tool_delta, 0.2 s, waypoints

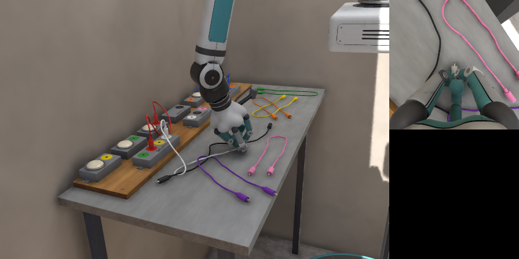R 113 456 969, 38 91 19, -39 34 -85, 23, tips 0 21 115, -5 5 130, 9 13 146, 15 -16 87, -14 -5 146. Base. Camera 473, -2 38 92, 100 5 0

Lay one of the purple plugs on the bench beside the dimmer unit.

R500500499500500500501t500504495i490500489m500500500r497499506l500500500 B500500500
